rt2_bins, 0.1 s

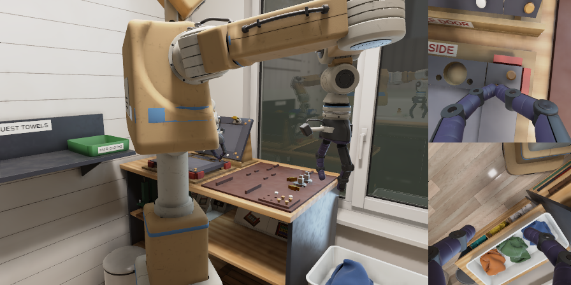R 322 -332 1091, 0 0 -100, 17 99 0, 61, tips 0 -39 146, 0 38 147. L 368 547 936, 29 23 -93, 64 -77 1, 0, tips 0 2 143, 0 -9 147. Base. Camera -159 -852 1310, 33 93 -19, 94 -33 0

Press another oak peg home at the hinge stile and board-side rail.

0 128 128 128 128 128 128 132 128 128 128 128 128 128 129 129 128 128 128 128 255 128 127 127 128 129 127 128 128 128
